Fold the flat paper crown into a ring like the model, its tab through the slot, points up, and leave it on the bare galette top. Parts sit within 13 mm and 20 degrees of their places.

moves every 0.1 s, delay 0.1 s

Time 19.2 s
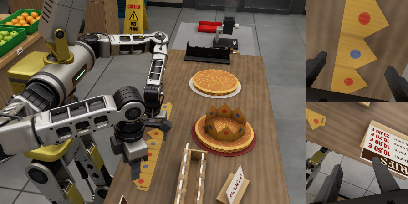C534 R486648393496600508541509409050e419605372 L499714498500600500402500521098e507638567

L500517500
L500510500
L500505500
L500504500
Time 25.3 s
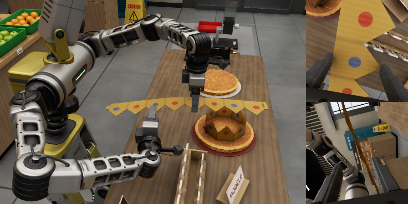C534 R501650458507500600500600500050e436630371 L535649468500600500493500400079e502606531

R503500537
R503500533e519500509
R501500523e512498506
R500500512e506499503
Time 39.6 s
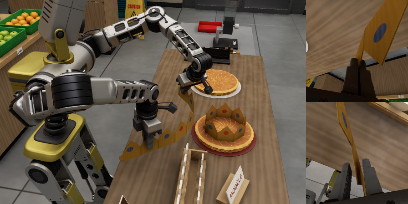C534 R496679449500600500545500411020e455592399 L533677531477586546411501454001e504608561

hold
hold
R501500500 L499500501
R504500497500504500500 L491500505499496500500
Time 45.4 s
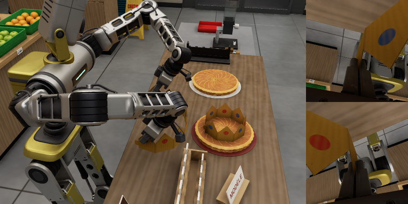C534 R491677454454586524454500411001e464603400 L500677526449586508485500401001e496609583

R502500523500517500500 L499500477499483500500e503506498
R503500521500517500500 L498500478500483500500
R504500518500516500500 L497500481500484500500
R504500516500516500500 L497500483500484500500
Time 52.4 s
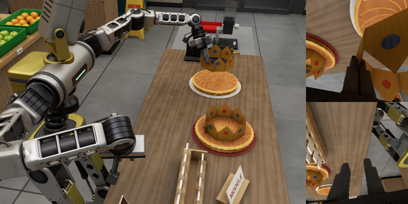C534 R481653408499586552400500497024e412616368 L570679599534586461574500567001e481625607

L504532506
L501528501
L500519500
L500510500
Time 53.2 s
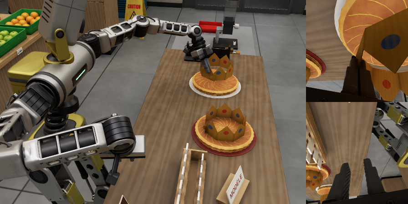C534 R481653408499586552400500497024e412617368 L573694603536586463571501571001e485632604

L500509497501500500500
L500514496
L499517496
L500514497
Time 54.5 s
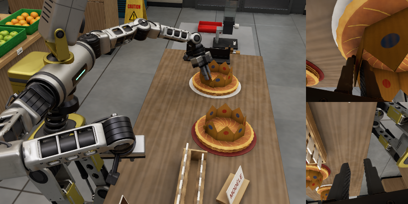C534 R481653408499586552400500497024e412617368 L573703601536586464571500571025e486635603

L496492504
L493483508
L489475510
L484470511
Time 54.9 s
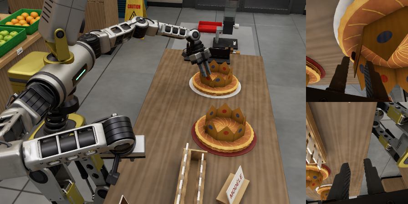C534 R481653408499586552400500497024e412617368 L570698604536586464571500571026e483634605

L480467511
L474466510
L468467508
L467469505
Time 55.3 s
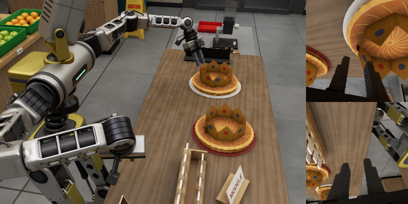C534 R481653408499586552400500497024e412617368 L560683608537586464571500571026e472629613

L470472504
L478481503
L486489501
L494495500
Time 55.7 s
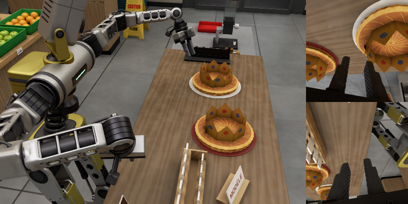C534 R481653408499586552400500497024e412617368 L548673610537586464571500571026e457632619

hold
L500500500
hold
hold
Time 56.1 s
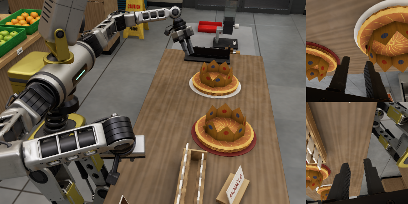C534 R481653408499586552400500497024e412617368 L548672610536586464571500571026e457632620

hold
hold
hold
hold
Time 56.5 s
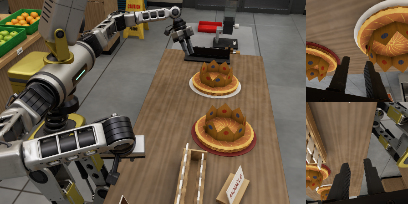C534 R481653408499586552400500497024e412617368 L548672610536586464571500571026e456633620

done
